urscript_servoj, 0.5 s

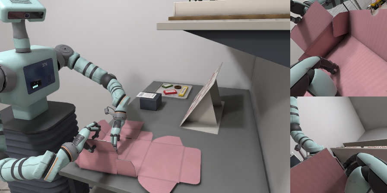R joints 19 24 12 93 135 -87 -45, 482 -205 144, 31 78 -55, 19 51 84, 37, tips 10 4 93, 13 67 91, 5 39 68. L joints 61 20 -57 76 91 -64 -10, 487 -72 15, 1 -5 -100, -15 99 -5, 81, tips 16 7 102, 18 -89 104, 2 -86 105. Torso joints 276. Base. Camera 842 -782 578, -26 88 -39, 96 27 -3
servoj([0.3356, 0.4255, 0.2086, 1.6199, 2.3614, -1.5183, -0.7866]) # right
rq_move(139) # right
set_thumb([0.010, 0.004, 0.093]) # right
set_index([0.013, 0.067, 0.091]) # right
set_middle([0.005, 0.039, 0.068]) # right
servoj([1.0619, 0.3515, -0.9943, 1.3207, 1.5863, -1.1204, -0.1771]) # left
rq_move(0) # left
set_thumb([0.016, 0.007, 0.102]) # left
set_index([0.018, -0.089, 0.104]) # left
set_middle([0.002, -0.086, 0.105]) # left
set_torso([0.276])
set_base([0.000, 0.000, 0.0000])

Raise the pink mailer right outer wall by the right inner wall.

servoj([0.3792, 0.6420, 0.2367, 1.5716, 2.4630, -1.5919, -0.6619]) # right
rq_move(186) # right
set_thumb([0.015, 0.015, 0.087]) # right
set_middle([0.005, 0.036, 0.061]) # right
servoj([1.0708, 0.3260, -1.0153, 1.2706, 1.5875, -1.1405, -0.1758]) # left
rq_move(2) # left
set_thumb([0.013, 0.010, 0.103]) # left
set_middle([0.003, -0.088, 0.106]) # left
set_base([0.000, 0.000, 0.0001])
